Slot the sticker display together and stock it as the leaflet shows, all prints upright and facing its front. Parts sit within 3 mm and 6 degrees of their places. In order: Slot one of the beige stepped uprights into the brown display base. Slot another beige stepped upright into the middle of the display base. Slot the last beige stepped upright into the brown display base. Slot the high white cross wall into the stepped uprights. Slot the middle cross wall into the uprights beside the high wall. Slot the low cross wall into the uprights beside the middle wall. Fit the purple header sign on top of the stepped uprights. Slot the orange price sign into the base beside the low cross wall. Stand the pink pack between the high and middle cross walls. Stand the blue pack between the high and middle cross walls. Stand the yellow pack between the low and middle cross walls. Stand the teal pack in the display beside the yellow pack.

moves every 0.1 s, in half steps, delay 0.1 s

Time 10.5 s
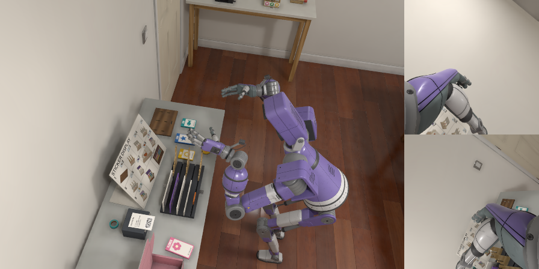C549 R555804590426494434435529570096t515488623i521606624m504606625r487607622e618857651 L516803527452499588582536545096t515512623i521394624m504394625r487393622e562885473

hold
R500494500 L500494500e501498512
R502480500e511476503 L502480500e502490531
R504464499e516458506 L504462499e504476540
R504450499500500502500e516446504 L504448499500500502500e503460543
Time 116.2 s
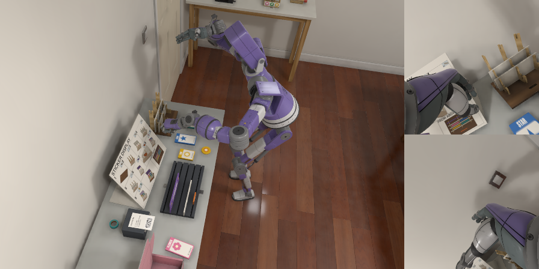C549 R494783678451494413416529545096t515488623i521606624m504606625r487607622e540834759 L474880588481598510596521479018t515470625i524437625m506437625r490460566e563823534

L530502398497498495500
L528504400497498495500
L528504400497500497500
L530502398497498497500
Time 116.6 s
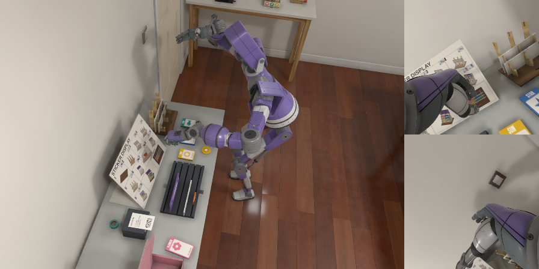C549 R494783678451494413416529545096t515488623i521606624m504606625r487607622e540834759 L481881567484598508596517480018t515470625i524437625m506437625r490460566e577822528

L529502396497498495500
L529504396497498495500
L528504398497500495500
L530506399497500495500
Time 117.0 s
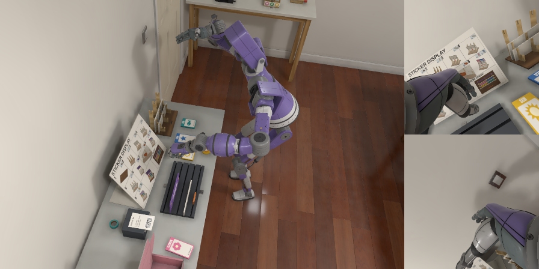C549 R494783678451494413416529545096t515488623i521606624m504606625r487607622e540834759 L487882545487599507597514481018t515470625i524437625m506437625r490460566e588823526

L530508399495498497500
L530514398495498497500
L528520398497498497500
L526528400497498495500
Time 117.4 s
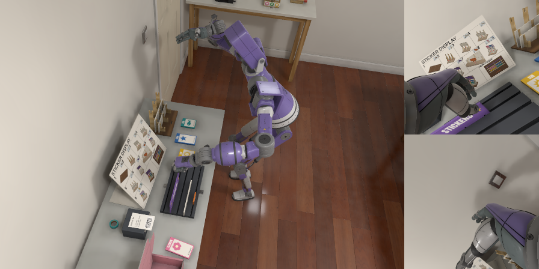C549 R494783678451494413416529545096t515488623i521606624m504606625r487607622e540834759 L494884524490599504598511482018t515470625i524437625m506437625r490460566e594825525

L525536405
L527544411497500497500
L526548415495498497500
L519544429495498497500e472506503
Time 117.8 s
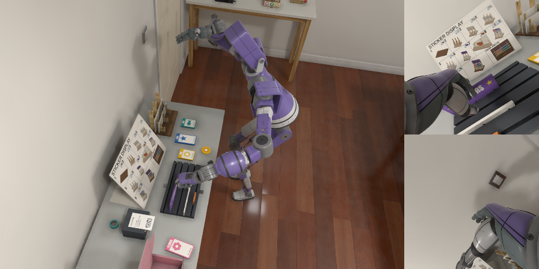C549 R494783678451494413416529546096t515488623i521606624m504606625r487607622e540834759 L500892504492600503598508483018t515470625i524437625m506437625r490460566e592826525

L515536445e470508504
L507520469498500499500e480504503
L505510488
hold
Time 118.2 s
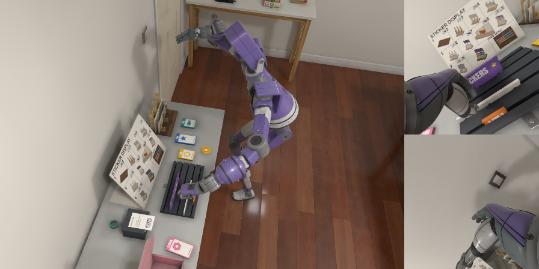C549 R494783678451494413416529546096t515488623i521606624m504606625r487607622e540834759 L503898495494600501598506483018t515470625i524437625m506437625r490460566e587828526

L500500500
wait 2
L498516500
L498530500
L498536500501500498500
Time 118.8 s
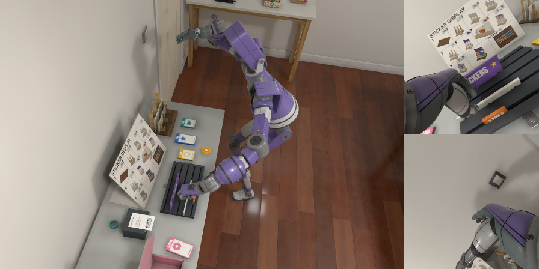C549 R494783678451494413416529545096t515488623i521606624m504606625r487607622e540834759 L503899494494600501598506483018t515470625i524437625m506437625r490460566e586828526

L498532499t500498500i500503500m500502500
L498520500t500495499i500502500m500501500
L500508500t500498500i500502500m500501500
L500502500m500501500
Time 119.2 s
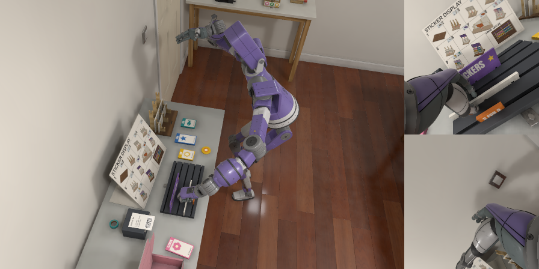C549 R494784678451494413416529546096t515488623i521606624m504606625r487607622e540834759 L502906495495600501598505483015t515468624i524438625m506438625r490460566e583831527

hold
hold
Lt500497500i500503500m500502500
Lt500494500i500505500m500504500
Li500506500m500504500
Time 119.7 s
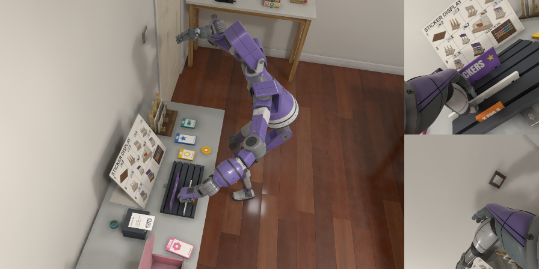C549 R494783678451494413416529545096t515488623i521606624m504606625r487607622e540834759 L502906495495600501598505483012t515467625i524440626m506439625r490460566e583831527

Lt500494500i500506500m500505500
Lt500498500m500505500
Lt500499499i500501499m500505500
Lt500493498i499504499m500501499
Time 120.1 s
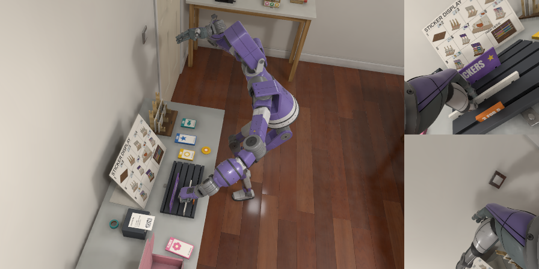C549 R494783678451494413416529545096t515488623i521606624m504606625r487607622e540834759 L502906495495600501598505483003t515463625i524445626m506444625r490460566e583831527

Lt501488496i499505498m500501498r500499499
Lt501485496i499506498m499503498r500500497
Li498507498m499504498
Lt501488496r500500497
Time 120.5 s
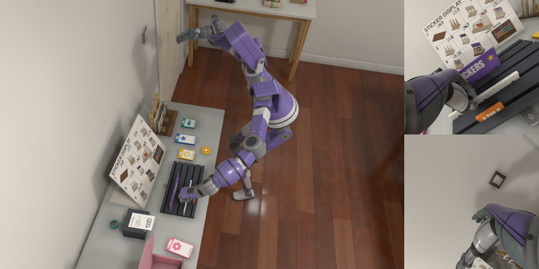C549 R494783678451494413416529545096t515488623i521606624m504606625r487607622e540834759 L502906494495600501598505483002t515461625i524445626m506444625r490460564e583831527

Li498508497m500505498r500500497
hold
L500496500r500500497
L500478502
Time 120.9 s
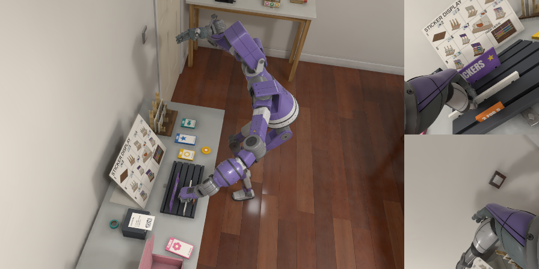C549 R494783678451494413416529545096t515488623i521606624m504606625r487607622e540834759 L502906495495600501598505483002t515461625i524445626m506445625r490460561e583831527

L500458508r500499497
L502452532500500502500
L504458563501500504500
L503462586501500506500i498506498r500499499
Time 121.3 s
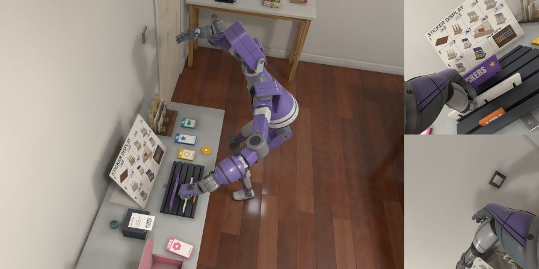C549 R494783678451494413416529545096t515488623i521606624m504606625r487607622e540834759 L502899497494600501598506483002t515461625i524446626m506444625r490459557e588828526

L502464597502500508500
L503464602502500510500
L504464604502500508500r500499499
L503464602502500508500
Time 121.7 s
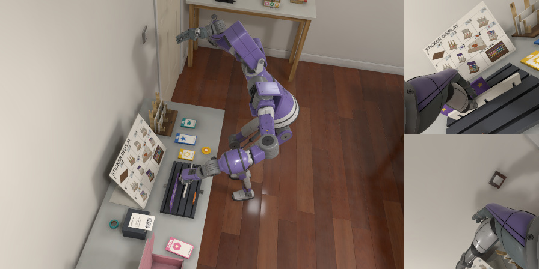C549 R494783678451494413416529545096t515488623i521606624m504606625r487607622e540834759 L502891516489599502598511484002t515461625i524445626m506444625r490458556e600826525

L503466602502500508500
L503466602504500507500
L503466602504500507500
L499470601502500508500
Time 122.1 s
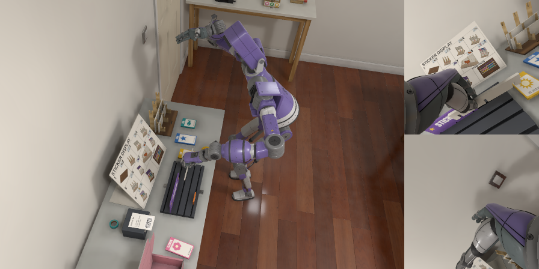C549 R494783678451494413416529545096t515488623i521606624m504606625r487607622e540834759 L503884538483599502597517484002t515461625i524445626m506444625r490457556e607826525

L496474604502500508500
L491482603502500508500
L483486605504500507500
L477496603504500507500e434494498
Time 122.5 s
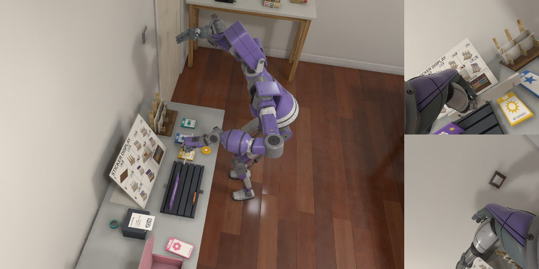C549 R494783678451494413416529546096t515488623i521606624m504606625r487607622e540834759 L501878559478597503596522484002t515461625i524445626m506444625r490457556e604826525

L470504601502500508500e417490505
L463512600502500510500e404490512
L459520599502500508500
L458522593502500508500
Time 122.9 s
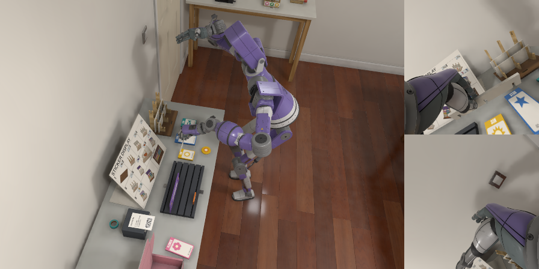C549 R494784678451494413416529546096t515488623i521606624m504606625r487607622e540834759 L495879581472596505595528484002t515461625i524445626m506444625r490457556e587824526

L456524594502498508500
L456524594502498508500
L454524594502500508500
L454526594502500508500e406528561
